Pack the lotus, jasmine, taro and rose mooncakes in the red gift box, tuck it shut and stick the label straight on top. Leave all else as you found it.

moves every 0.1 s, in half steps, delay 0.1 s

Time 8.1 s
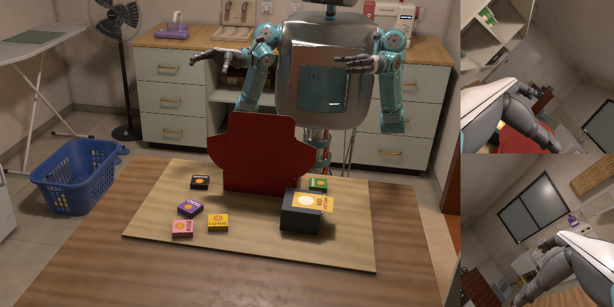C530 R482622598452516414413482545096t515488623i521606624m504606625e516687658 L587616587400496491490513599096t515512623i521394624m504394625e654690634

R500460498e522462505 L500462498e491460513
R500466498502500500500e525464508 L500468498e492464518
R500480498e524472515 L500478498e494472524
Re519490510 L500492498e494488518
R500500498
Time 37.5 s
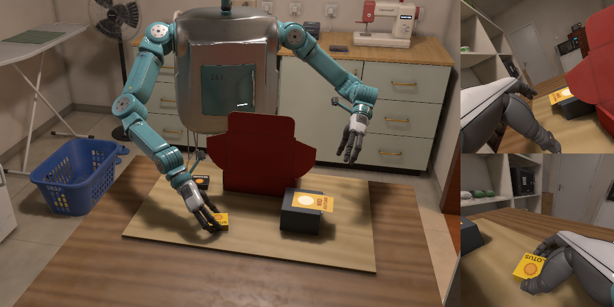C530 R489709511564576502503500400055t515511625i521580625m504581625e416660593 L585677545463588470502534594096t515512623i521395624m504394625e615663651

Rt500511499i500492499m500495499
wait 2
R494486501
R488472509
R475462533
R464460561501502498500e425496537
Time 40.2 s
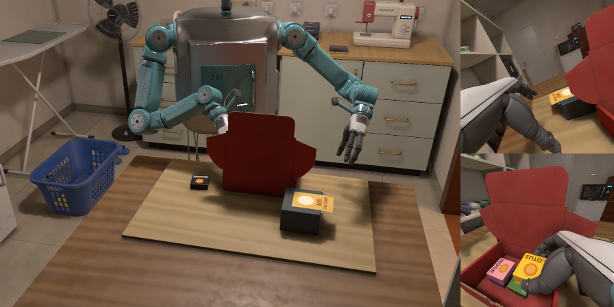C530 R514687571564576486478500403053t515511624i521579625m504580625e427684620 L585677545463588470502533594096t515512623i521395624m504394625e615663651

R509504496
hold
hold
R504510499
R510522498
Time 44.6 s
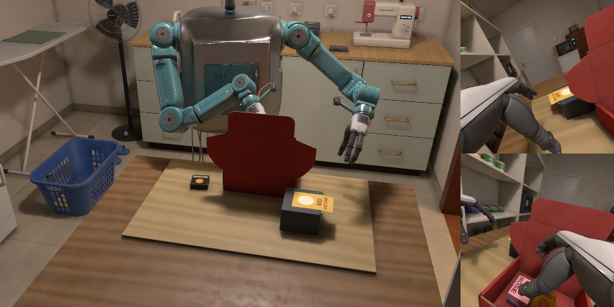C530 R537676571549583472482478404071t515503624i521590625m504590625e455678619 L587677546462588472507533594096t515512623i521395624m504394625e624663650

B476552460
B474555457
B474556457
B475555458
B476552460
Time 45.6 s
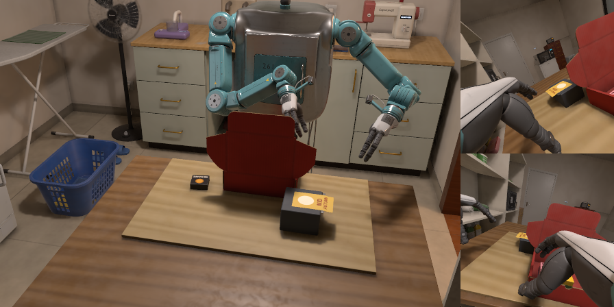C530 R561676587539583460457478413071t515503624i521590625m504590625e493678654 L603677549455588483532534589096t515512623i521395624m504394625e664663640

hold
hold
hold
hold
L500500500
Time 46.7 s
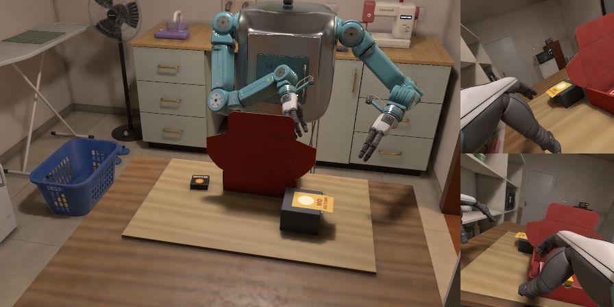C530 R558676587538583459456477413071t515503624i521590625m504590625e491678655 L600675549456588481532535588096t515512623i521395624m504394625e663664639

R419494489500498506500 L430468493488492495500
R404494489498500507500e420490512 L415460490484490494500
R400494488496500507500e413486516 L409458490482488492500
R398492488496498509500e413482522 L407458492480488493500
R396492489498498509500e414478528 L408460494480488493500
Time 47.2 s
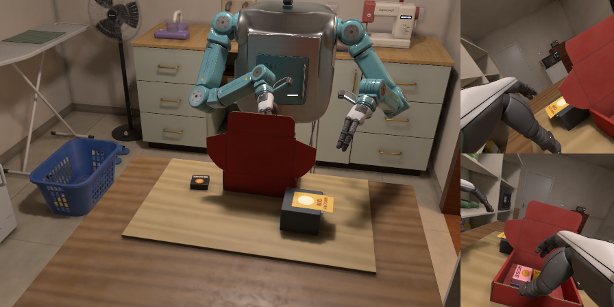C530 R535675584534584458459473413071t515503624i521590625m504590625e475677657 L580666546463587467527544586096t515512623i521395624m504394625e650669631

R396492489498498509500e417474531 L408460494480488493500
R397494491496500509500e419472537 L406462495478486493500
R397494491496500509500 L406464495476486494500
R397494491496498507500 L406466497476488494500
R399494490496498507500 L406466497476488494500e415494480
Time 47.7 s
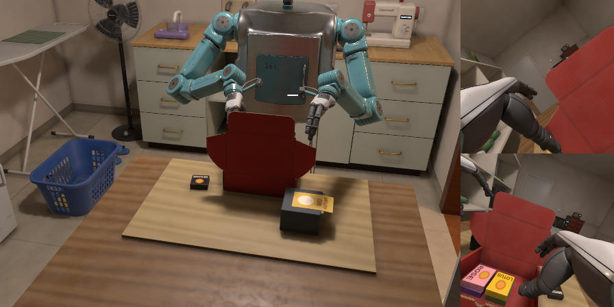C530 R507673581528585456463467413071t515503624i521590625m504590625e452669666 L555656543473580446520559578096t515512623i521395624m504394625e625674623

R398494488496498509500 L409468498476488496500e437478470
R399494482495498512500 L425474498478490495500e459472467
R405492474493496512500 L446482499483492496500e471474474
R423492457493496512500 L465490501489496499500e483480482
R441492438492494510500 L482494500496498499500e495486487
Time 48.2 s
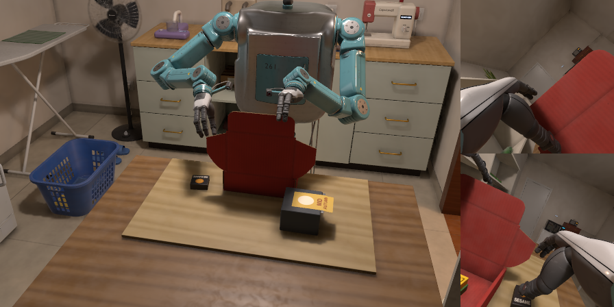C530 R480671575521585452469459414071t515503624i521590625m504590625e436658678 L536649542483569430516572567096t515512623i521395624m504394625e609670616

R463496419492492510500
R479496408493492512500
R491496416494494510500
R496496433496496507500
R500498459495498505500 L500500500
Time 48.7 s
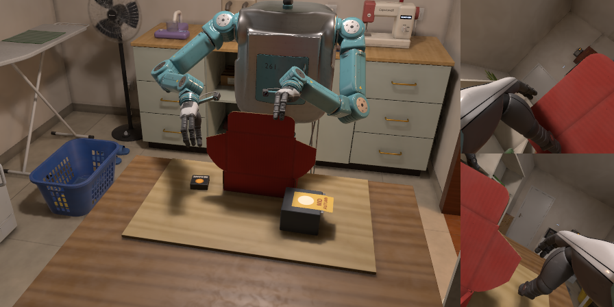C530 R472670552516584448479451415071t515503624i521590625m504590625e440654664 L534648542483569429516573567096t515512623i521395624m504394625e608668614

R500498477
hold
hold
hold
L498518490502500500500
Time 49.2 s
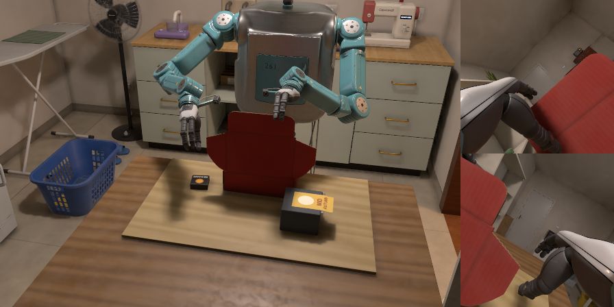C530 R472669549515583447480450416072t515503624i521590625m504590625e441655662 L534648542483569429516573567096t515512623i521395624m504394625e608668614

L496536483504500499500
L496546484500500500500
L498546492496500501500
R500500500 L501536504492500502500
L503518514488500503500
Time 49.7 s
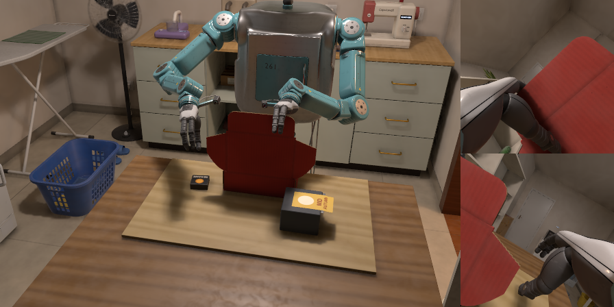C530 R473669549515583447480450416072t515503624i521590625m504590625e441655662 L534658539483568429516573566096t515512623i521395624m504394625e608670617

L504508516488500503500
L503508514488500503500
L502508510488500503500
L502508508486500503500e513510511
L504508509484500504500
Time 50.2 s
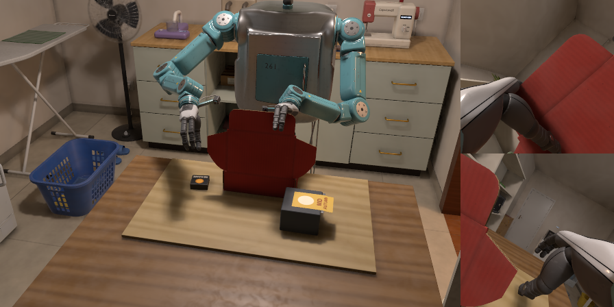C530 R473669550515583447480450416072t515503624i521590625m504590625e441655662 L534658543481558421513582556096t515512623i521394624m504394625e611675621

L505510511482500502500
L506516515482498502500
L505524519483500504500
L506546525484500504500
L508570523484500502500
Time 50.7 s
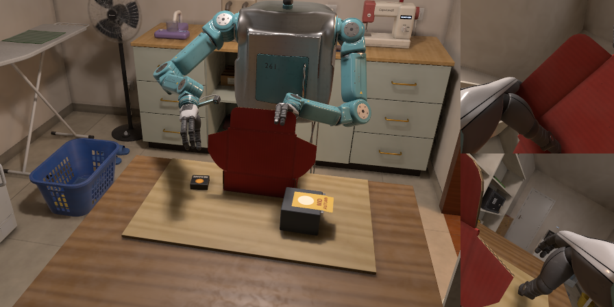C530 R473669550515583446480450416072t515503624i521590625m504590625e441655662 L536659549478544413509590543096t515512623i521392623m504394625e615679627

L502588500482498500500e510514522
L497568480476498504500t500499500i500502501m500501500
L498528482i500502501
L503494489498502500500t500498500i500504501m500502500
L516464488512502497500t500499501i500505502
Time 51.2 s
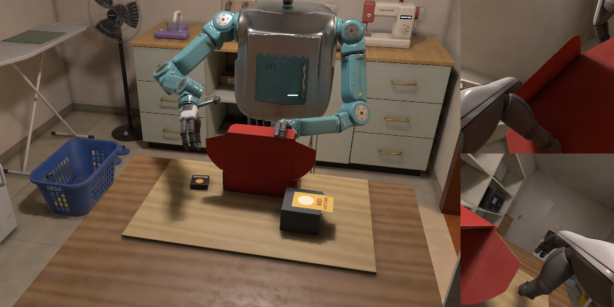C530 R472669549515583447480450416072t515503624i521590625m504590625e441655662 L536671547478533408507594532096t515511623i521394624m504395625e615681630

L527446485522502497500t500498501i500499500m500503500
L533452485526506498500i500502501
L542470485524508498500t500496501i500501500m500503500
L558488483529510499500t500495501i500502500m500501500
L570500482533512500500t500488502i500505501m500503500e581462476
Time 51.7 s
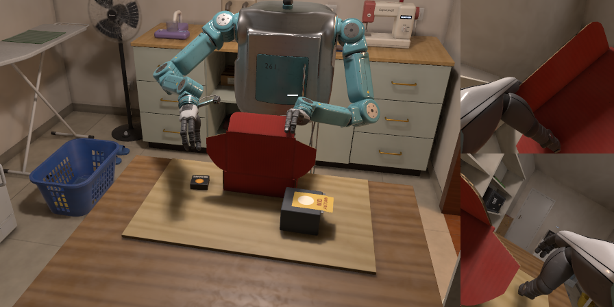C530 R472669549515583447480450416072t515503624i521590625m504590625e441655662 L544662544475552418512586550094t516508624i521400626m504398625e622678627

L571508478533512500500t500478503i500510502m500507501e584454475
L567512471533510502500t500498499i500497498m500505500e576450475
L566518459533510502500t500504498m500504500e568444475
L564520451533510502500t500508498i500493497m500503500
L549516457530506503500t500501500i500498499m500502500
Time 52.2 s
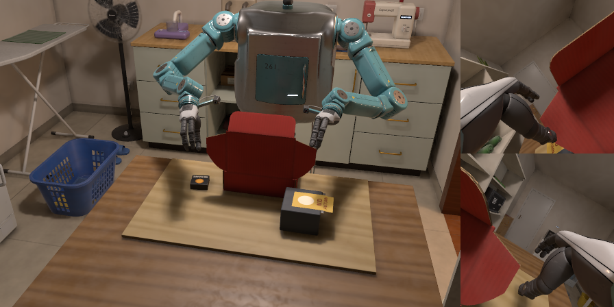C530 R472669549515583447480450416072t515503624i521590625m504590625e441655662 L563666537467573441518567572079t516499625i521406627m504405625e643666620

L528512464523504502500t500490501i500501500m500505500
L504512468519506501500t500499500i500497499m500502500
L490510469517506504500t500499499i500503499m500503500
L489508480513502503500t500503499i500499499m500501500
L493504489506500500500t500489500i500505501m500506500
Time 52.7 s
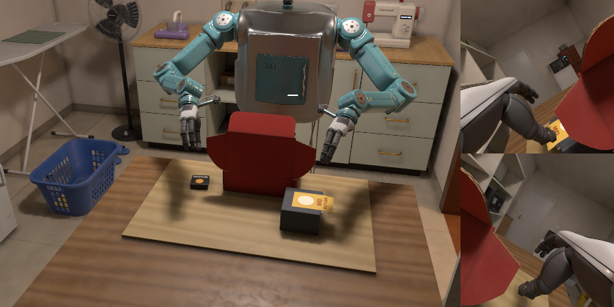C530 R472670549515583447480450416072t515503624i521590625m504590625e441655662 L566669528462583459520551584074t515497625i521406626m504409625e646655613

Lt499500500i500501500m500501500
Lm500499500
hold
Li501501499
R502500500t500501500i500499500 L496500501t501500500i500502500m500501500
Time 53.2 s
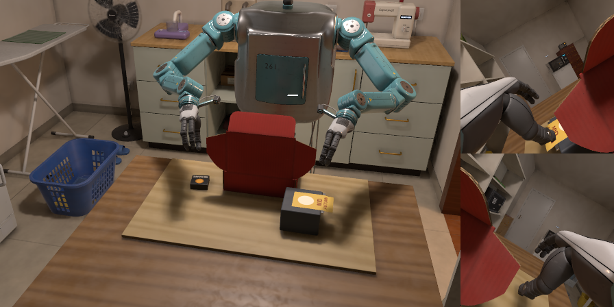C530 R473669549515583447480450416072t515503624i521590625m504590625e441655662 L566670527462583459520550584073t515496625i521407626m504410625e645655613

R514500497m500499500 L486500501t500499500i500503500
R526500496t500502500i500498500m500498500e507500488 L475500506t501493500i500503500m500503500
R529500499t500505500i500497500e508502490 L474500511t501483499i500509500m500506499
R527500508t500502500m500498500 L478500520t500498500i500502500m500503500
R527500526t500504500i500497500m500498500 L486500536500502500500t499500500i500501500m500502500
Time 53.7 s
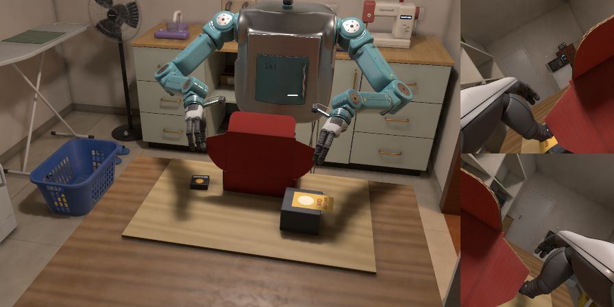C530 R478669550515583447480450416065t514507624i521587625m504588625e443656660 L561670530463583459520550584056t514485624i521415626m504415625e642657612

R533500539t502511500i499492500m500495500 L490500550502502501500t501506500i500501499m500501500
R539500540501498498500t505519499i499487499m500493499 L485502553t505504500i500502500
R543500532503496495500t507519499i500487499m500492499 L477502547503502503500t507501500i500501500m500502500e504506507
R535502518508490490500t508495501i500504500m500499500 L477502531512510505500t507498500i500501500m500501500e506492499
R526504504513484484500t508488501i500507501m500501501 L485506514518516508500t505492500i500504500m500502500e508482492
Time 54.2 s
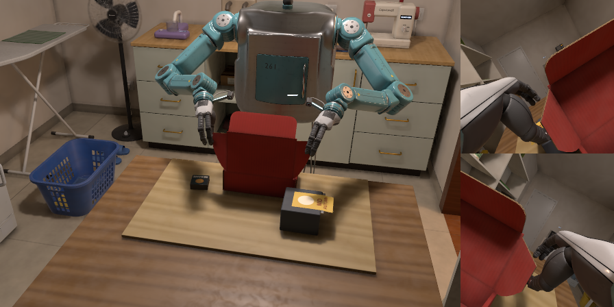C530 R486670558519584450482453414040t511522624i521575625m504580625e442657664 L557669541460584464523547585060t513491624i521415625m504416625e645658615

R520506499516480482500t507485501 L486508510523520509500t503486500i500509500m500504500
R519508503519478479500t506492500i500501500m500499500 L483508513527522510500t503486499i500509499m500505499
R522508505519476479500m500499500 L481508513527524510500t502502501i500499500m500501501
R521508501521478478500t502499500 L480506509527522510500i500497500m500500501
R522510499521478478500t500508500i500497500m500499500 L480508509529522509500t502510501
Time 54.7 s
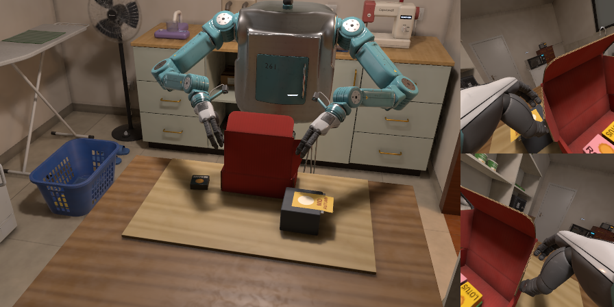C530 R492672559541586468492469405059t516507624i521581625m504581625e439652661 L553672545449585491536531588045t513481624i521422625m504420625e646652611

R522508497521480478500t500517499i500493499m500496499 L480510509529520509500t503507500m500501500
R522506497518484483500t501526497i500487499m500493499 L478508510524516506500t504505500i500501500
R523508502513488486500t503527494i500484497m500491498 L481510513518514506500
R520522524500492492500t501493501i500505501m500502501 L493520531504508507500t504501500
R520536547487496497500t501483502i501510501 L507532546490502509500t504498500
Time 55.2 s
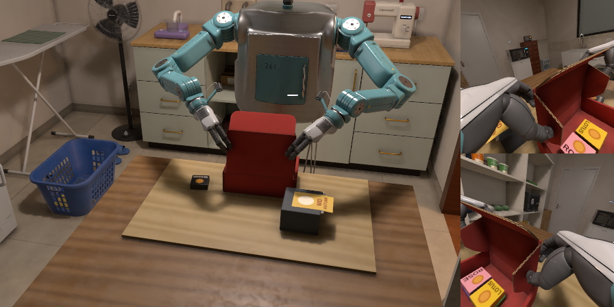C530 R498674561558581488504482402027t515530622i521570624m504574624e441649657 L548675550443581516549517586055t514491624i521421625m504420626e643650608

R518550555479500499500t501478503i501512501 L513546552482500511500t504497500
R515554550479500499500t502485500i501506500 L512554548482500511500t503497500
R509546535485500500500t502491500i500502500 L506544532488500509500
R505532519492500500500 L502526516493500506500t501498501
R502520510t502509500i499497500m500497499 L502512508t500498500
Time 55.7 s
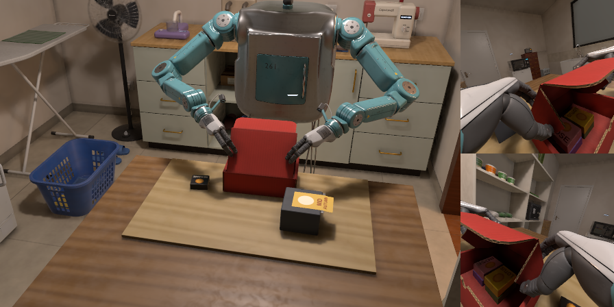C530 R501684571558578475504467406062t514506624i522584625m504583626e438657670 L550685559437577506547532582053t516488624i521420625m504420626e651658618

Rt502524498i499489499m500493499 L500506502500500500500t500494500i500503500m500503500
Rt503536494i499481498m500488498 Lt500493499i500505499m500504499
Rt503534492i499479497m500487498 Lt500493499
R500506502502500500500t502516496i500487498m500492498 Lt501493500i500504500m500503500
Rt501505499i500489498m500490499 Lt501495500m500503500
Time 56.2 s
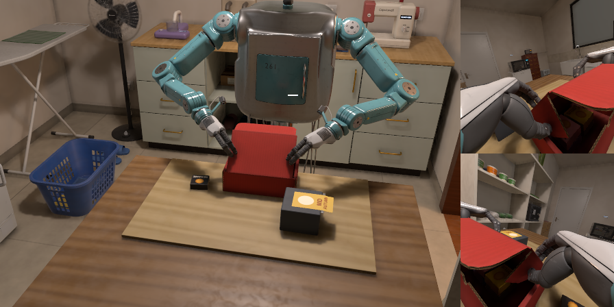C530 R501685571558577475504466406022t515537620i521572625m504576624e439657670 L550686560437577506547532582045t514483624i521425625m504422625e651658619

Rt501496502i500494499m500493500 Lt501497500
Rt500493502i500497499m500495500 L498498499m500503500
Rt501493502i500499500m500497500
Rt501493502i500502501m499498500 Lt502498500
Rt502494502i500503501m499499500
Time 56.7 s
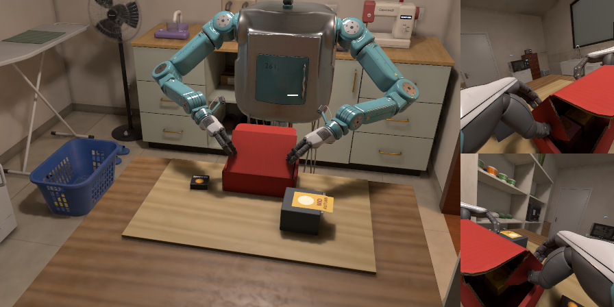C530 R501685571558577475504466406028t514530623i521571625m505574625e438657670 L550686560437577506547532582043t513483624i521426625m504424625e651658619

Rt502495501 Lt502498500
hold
Rt502497500
hold
Rt501497501i500501500 Li500499500
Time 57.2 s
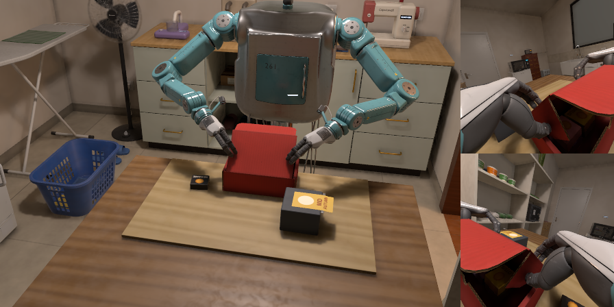C530 R501685571558577475504466406036t514524624i521574626m504576625e438657670 L550686559437577506547532582043t513483624i521426625m504425625e651658619

Rm500498500
Lt502499500
Rt502496500i500503500m500501500 L501500498t502500500i500498500m500499500
R499508502502500501500t502492500i500507500m500505500 L505498497t502504500i500495500m500495500
R497508505t501489500i500509500m500508500 L509498494t502506500i500493500m500493500
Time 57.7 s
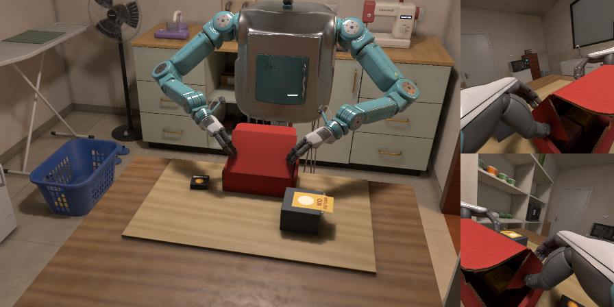C530 R501685571558577475504466406041t514520624i521576626m504577625e438657670 L550686559437577506547532582045t513484624i521424625m504424625e651658619

R495506505500498502500t501490500m500507500 L511496493i500494500
R493504506499498502500t501492500m500505500 L517488494t502505500
R491502504499498504500t502494500 L524476498498498499500t501502500
R493502506499498504500 L519458520498492492500
R493502506497498505500 L512442547497488486500
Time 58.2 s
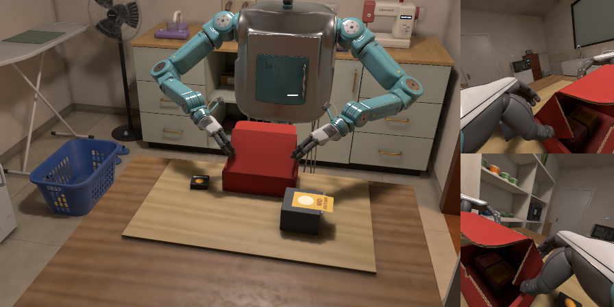C530 R500686572556579475507466406063t515508624i521585626m504587625e437656671 L555682559438578504546532583057t516490624i521418625m504418625e654655619

R490502509497498505500t501500500i500499500 L507428560494484483500t500499500
R490502509t500508500i500495500m500497500 L503424563494484483500i500499500m500499500
R493502506499500502500t500509500 L490436552496486484500e487490481
L470452538496488484500t499500500
Rt499497500i500499500 L443472529496490484500
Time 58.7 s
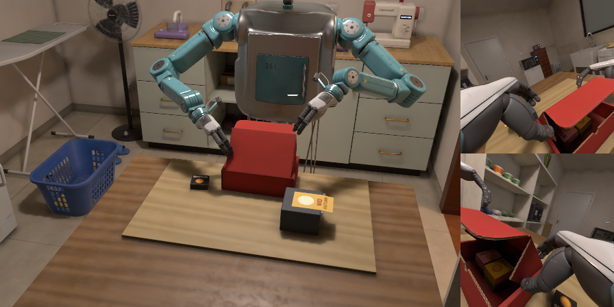C530 R498686574554580474509464407056t516514624i522585626m504585625e436655673 L554663573451587492538530587057t516489624i521417625m504417625e653654617

R498502500 L422490526496490484500
Ri499500500 L405502526498488484500
R500502498t500498500i499499500 L403506524496488484500
R500502482500506500500 L425520521
R500504467500512500500m499498500 L451536517497496497500e453514501
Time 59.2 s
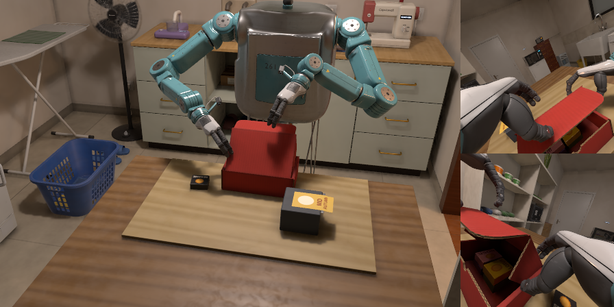C530 R497687573554580474509464407060t515510625i521585625m504585625e436655673 L533663579463592485534528590057t515489624i521417625m504417625e628658608

R504512466500512500500 L474544511496498499500
R503518472500510500500m500500499 L484542504492500502500
R500518485m500501500 L490542494489500505500t501500500
R500520494 L494544485487500505500
Rt497501500 L497548478489500505500
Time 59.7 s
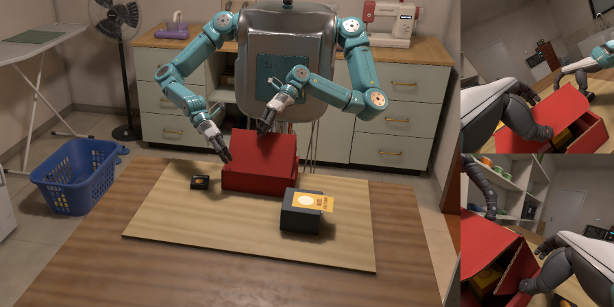C530 R497689567552580470501464407060t518509624i521584626m504584625e441659669 L527673580463590478532535588058t515490624i521417625m504417625e622663611

L498548474i500501500
Rt495500500 L498544482496500501500t500494500i500503500m500502500
Rt494500500 L500538492494500501500t500492500i500505500
L504534499491500504500
Rt493501500 L505532503489500505500m500502500
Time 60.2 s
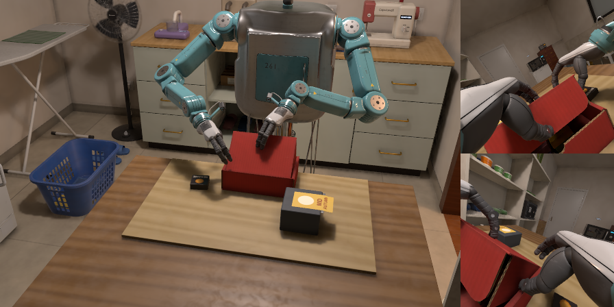C530 R497689567552580470501465406060t518509624i521584626m504585625e441659669 L526684577460587471531543585055t516488624i521419625m504417625e626669617

L503526503488500503500e512512516
Rt493500500 L502520500492500502500
Rt492500500
hold
L500510494i499502500
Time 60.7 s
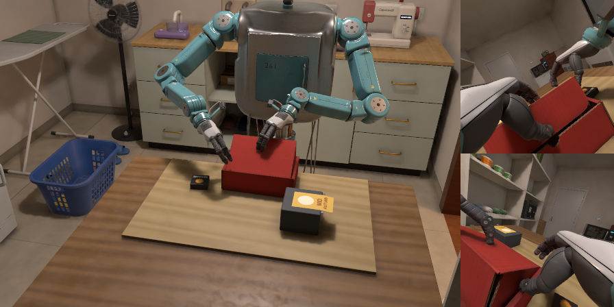C530 R498689567552580471501465406060t517509624i521584626m504585625e441659669 L527687578457584465531549581055t516488624i521419625m504417625e627671619

Rt492501500 Lt500495500
R501516498t495503500i500498500m500497500 Lt500497500i500501500m500501500
R496506499499500502500t497508500i500492500m500491500 L501512496503500497500t500499500
R487492499501498504500t498511500i500489500m500488500e485482500 L501516498507500496500t500501500i500499500m500499500
R475480498504494507500t499511500i500488500m500488500 L501514498513500493500i500498500m500499500
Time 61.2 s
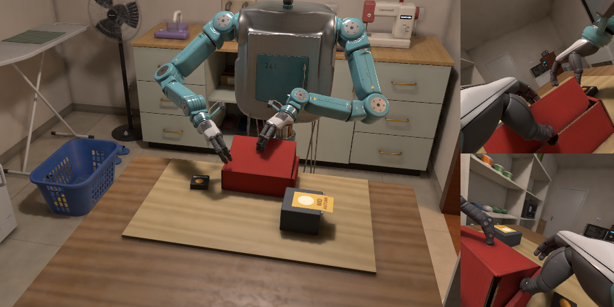C530 R497688567551581472502466406047t515515625i521577626m504577626e439658669 L527688579458585467531548582059t516491624i521419625m505416625e628671619

R467474500508490515500t500509500i500495500m500495500 L500508502517500487500i500499500
R461480501514486521500t500503500i500496500m500496500 L501506506517498485500t500499500i500499500m500499500
R459490500518484524500t500503500 L503508512515498484500t500502500i500497500m500498500
R459496500520482524500t501504499i500495499m500497499 L504516516511498485500i500497500
R459496502520482524500t500502500i500499500m500499500 L502522518506496484500i500498500
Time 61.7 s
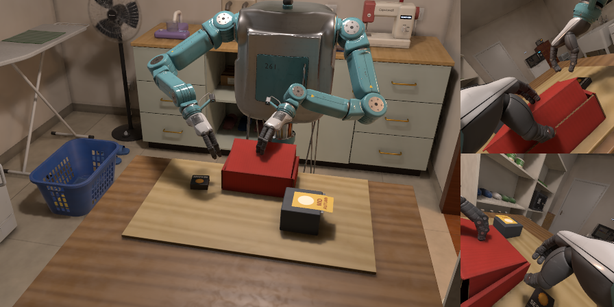C530 R487685568539591487517479404032t515523625i521570626m504570625e435648665 L527689581468592476535535587065t516492624i521414625m505410625e624669616

R460496504521482526500 L502532516502496485500
R457498502521480526500 L501538514501496489500m499505500
R457500502520480524500 L502534510500498492500i500501500m499506500
R457502502520480524500 L501522504m500507501
R457500502521480526500 L500500502i500501500e499494494
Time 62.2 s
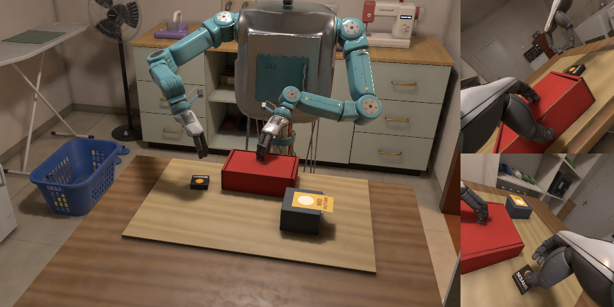C530 R474685570515598512539505408029t515525625i521569626m504569625e437639655 L528696584478594475535532588067t516493624i521414625m504409625e620671618

R457500502521480526500 L504482501m500507501
R458502504520482524500 L513454503500500502500m500507500
R458502506520482524500 L527432508497502505500i500499500m500501499
R456500507518480524500 L554436517492508508500m500498499
R458500504518480524500 L574456523488512511500t499500500e595480509
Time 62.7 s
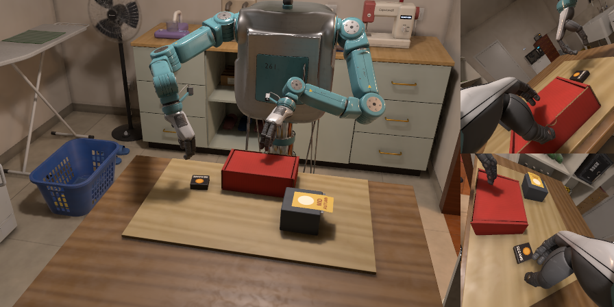C530 R462685571492595529550529418029t515525625i521569626m504569625e442634647 L532686585475593474536534587064t516493624i521414625m504416625e623669616

R458500506521480526500 L571472521490510511500m500498500e597480517
R458500506521480526500 L554484517492508510500e575482520
R462500505517482520500 L532490511
R470502505514486515500 L516496506499502502500
R483502504509492510500 L507498502
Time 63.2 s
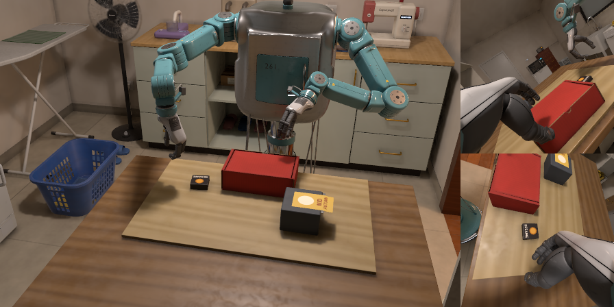C530 R450684573467585541554553435029t515525625i521569626m504569625e449629639 L546680590466589469539543581065t515493624i521413625m504413625e644664620

R490500502504496507500
R496500501
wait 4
L500502500
hold
L502502501
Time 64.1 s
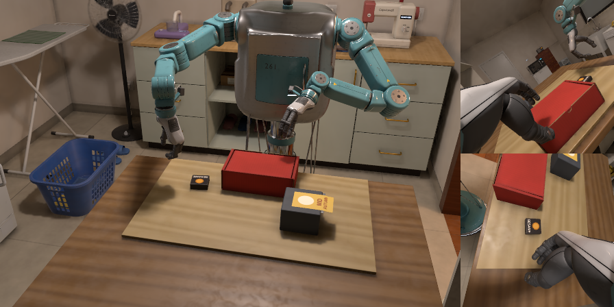C530 R448684574462582543554557438029t515525625i521569626m504569625e451628637 L547680590466589469539543581065t515493624i521413625m504413625e645664620

hold
hold
hold
B501501503
B504505512
B507510525
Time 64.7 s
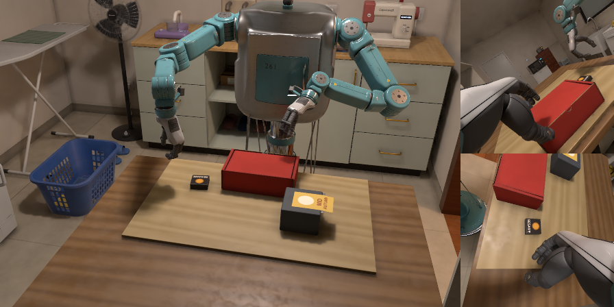C530 R449684574462582542554557438029t515525625i521569626m504569625e451628636 L547680590466589469539543581065t515493624i521413625m504413625e646664621

B511516538
B514521549
B516526558
B518529565
B519531570
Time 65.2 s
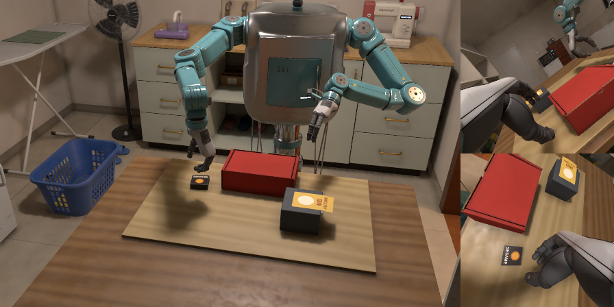C530 R482685546455582535565557449029t515525625i521569626m504569625e477628605 L576680581472589463523543587065t515493624i521413625m504413625e670664630

B519531572
B519531573
B519531571
B518529566
B516526559
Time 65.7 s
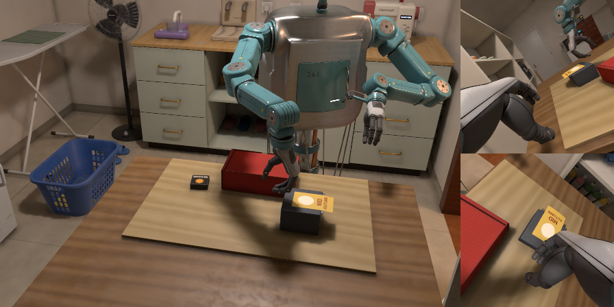C530 R535684520448582523575557467029t515525625i521569626m504569625e511628578 L618680577482589458501543590065t515493624i521413625m504413625e694664646

R498500500500500500500 B514522551
L496500501 B511517540
B508511528
B505506515
hold
